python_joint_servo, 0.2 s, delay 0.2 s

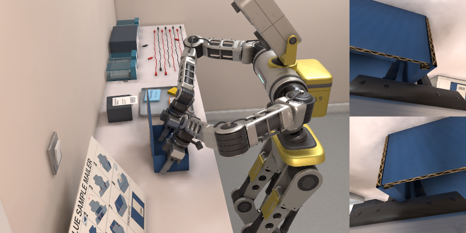R joints 93 26 -111 106 -125 68 -88, 492 -74 899, 50 0 -87, 0 100 0, 27. L joints 94 38 -113 112 -127 65 -93, 491 136 903, 51 0 -86, -1 100 0, 39. Torso joints 420. Base. Camera 485 1296 1823, -3 -85 -52, -100 6 -4
right.servo_j([1.616, 0.459, -1.943, 1.852, -2.182, 1.179, -1.542])
right.gripper.move(0.027)
left.servo_j([1.635, 0.662, -1.967, 1.951, -2.224, 1.131, -1.617])
left.gripper.move(0.039)
torso.move(0.420)
base.move(0.000, 0.000, 0.000)

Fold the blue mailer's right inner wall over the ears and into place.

right.servo_j([1.573, 0.447, -1.974, 1.832, -2.259, 1.151, -1.501])
right.gripper.move(0.088)
left.servo_j([1.633, 0.657, -1.968, 1.939, -2.222, 1.129, -1.624])
left.gripper.move(0.052)
torso.move(0.419)
